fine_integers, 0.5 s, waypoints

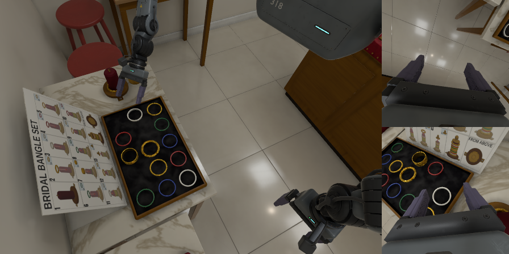R 434 -375 103, 68 31 -66, 43 -91 1, 80. L 376 326 228, 3 -4 -100, -12 -99 3, 94. Base. Camera 643 169 829, -37 -33 -87, -73 68 5
43420,-37509,10318,-26502,-5962,-11975,8041,37625,32571,22808,31017,-1874,481,9400,0,0,0

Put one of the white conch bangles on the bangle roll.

43596,-35336,5765,-24291,-9695,-10919,8041,37629,32581,22791,31016,-1874,482,9400,5,-11,3
